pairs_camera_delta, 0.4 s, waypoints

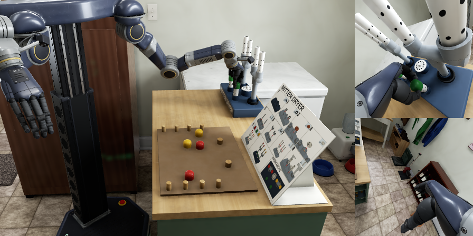R -345 8 783, -1 88 48, 69 35 -63, 96, tips 15 -12 123, 21 106 124, 4 106 125, -13 107 122, -28 104 102. L 301 -171 1617, -1 88 48, -51 41 -76, 26, tips 15 -26 124, 24 -67 125, 7 -67 125, -10 -43 56, -22 -42 51. Base. Camera 756, 1 -88 -48

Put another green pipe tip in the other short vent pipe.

R: position x=+0 y=+0 z=+0 rotation rx=+0.1 ry=+0.0 rz=-0.1 | L: position x=+0 y=+2 z=+1 grip=-15 thumb thumb_x=+1 thumb_y=-14 thumb_z=-4 index index_x=-1 index_y=+8 index_z=-2 middle middle_x=+0 middle_y=+7 middle_z=-3 ring ring_x=+0 ring_y=+0 ring_z=+0 little little_x=+1 little_y=+0 little_z=+0 | base forward=+0 left=+0 turn_left=+0.0
